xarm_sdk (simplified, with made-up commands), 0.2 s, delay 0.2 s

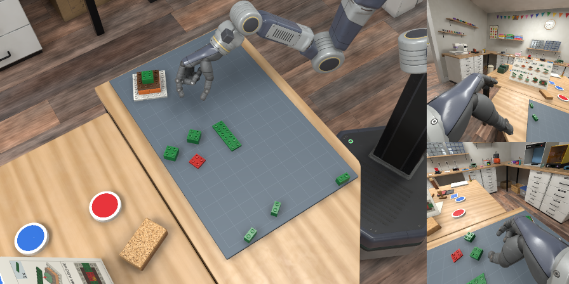R 512 -470 105, 58 29 -76, 46 -89 1, 26, tips 15 19 124, 15 75 125, 7 44 74, -10 40 66, -22 39 59. L 427 105 286, 51 -57 -64, -85 -42 -30, 96, tips 15 12 123, 21 -106 124, 4 -106 125, -13 -107 122, -28 -104 102. Base. Camera 1055 90 1125, -39 -35 -85, -63 78 -4
right.set_servo_cartesian([512.3, -469.9, 105.4, 179.2, -40.6, 28.2])
right.set_gripper_position(229)
right.move_thumb(15.3, 18.5, 124.2)
right.move_index(14.7, 75.2, 125.4)
right.move_middle(6.6, 43.5, 74.1)
right.move_ring(-9.8, 40.0, 65.9)
right.move_little(-21.7, 39.4, 59.2)
left.set_servo_cartesian([426.8, 104.8, 285.7, -154.8, -44.7, -82.0])
left.set_gripper_position(850)
left.move_thumb(15.0, 12.0, 123.1)
left.move_index(21.1, -105.6, 124.2)
left.move_middle(4.0, -106.2, 125.3)
left.move_ring(-12.6, -106.9, 121.5)
left.move_little(-28.2, -104.4, 102.2)
base.move(0.0, 0.0, 0.0)

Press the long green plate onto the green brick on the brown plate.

right.set_servo_cartesian([512.8, -435.2, 101.1, 179.2, -39.6, 44.1])
right.move_thumb(15.8, 18.2, 124.1)
right.move_index(14.6, 75.1, 125.4)
right.move_middle(6.6, 43.6, 74.2)
right.move_ring(-9.9, 40.1, 65.2)
right.move_little(-21.7, 39.6, 59.2)
left.set_servo_cartesian([427.0, 104.6, 285.7, -154.8, -44.7, -82.0])
base.move(-0.1, 0.1, 0.0)
